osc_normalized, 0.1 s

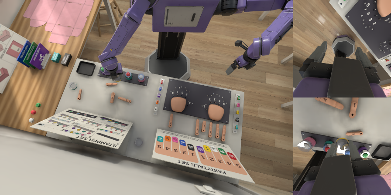R 436 -373 97, 0 0 -100, 20 -98 0, 42. L 400 308 165, 0 0 -100, 41 -91 0, 94. Base. Camera 826 -157 984, -29 -3 -96, -3 100 -3

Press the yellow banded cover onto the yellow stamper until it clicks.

[-0.046, -0.018, -0.010, 0.000, 0.000, 0.000, 0.31, 0.000, 0.000, 0.000, 0.000, 0.000, 0.000, -1.00, 0.000, 0.000, 0.000]
